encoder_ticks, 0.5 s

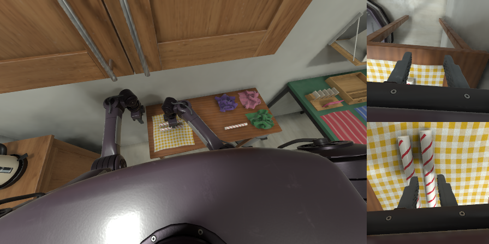R joints 14 -5 -22 74 -36 -89 -31, 468 -15 819, 0 0 -100, -100 0 0, 29. L joints 24 1 1 66 -60 -89 -32, 539 175 841, 0 -1 -100, 100 0 0, 50. Torso joints 838. Base. Head -12 63. Camera 118 -12 1529, 44 -9 -89, -20 -98 0
2213,1990,1794,2890,1634,1038,1699,29,2318,2059,2064,2803,1370,1032,1685,50,838,0,0,2048,1917,2765

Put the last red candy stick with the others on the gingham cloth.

2143,2012,1897,2989,1573,1004,1649,32,2318,2059,2064,2803,1370,1032,1685,50,838,0,0,2048,1916,2764
